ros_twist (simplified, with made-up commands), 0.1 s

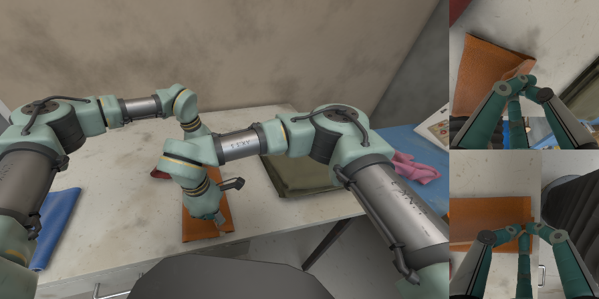R 366 67 871, 8 -19 -98, -97 22 -12, 3, tips 0 -14 148, 13 4 148, -2 1 139. L 579 117 868, 3 -26 -96, 96 -27 11, 15, tips 0 -12 140, 2 14 141, 18 -11 136. Base. Head 6 42. Camera 110 10 1350, 74 8 -67, 10 -99 0

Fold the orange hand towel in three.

right_twist: {linear: {x: -0.020, y: 0.060, z: -0.043}, angular: {x: -0.15, y: -0.02, z: -0.04}}
right_gripper: {position: 0.002}
right_thumb: {thumb_x: 0.000, thumb_y: 0.000, thumb_z: 0.000}
right_index: {index_x: 0.000, index_y: 0.000, index_z: 0.000}
right_middle: {middle_x: 0.000, middle_y: 0.000, middle_z: 0.000}
left_twist: {linear: {x: -0.013, y: 0.054, z: -0.047}, angular: {x: -0.11, y: -0.07, z: 0.00}}
left_gripper: {position: 0.041}
left_thumb: {thumb_x: 0.000, thumb_y: 0.000, thumb_z: 0.000}
left_index: {index_x: 0.000, index_y: 0.000, index_z: 0.000}
left_middle: {middle_x: 0.000, middle_y: 0.000, middle_z: 0.000}
cmd_vel: {linear: {x: 0.000, y: 0.000}, angular: {z: 0.00}}
head: {pan: 0.00, tilt: 0.00}
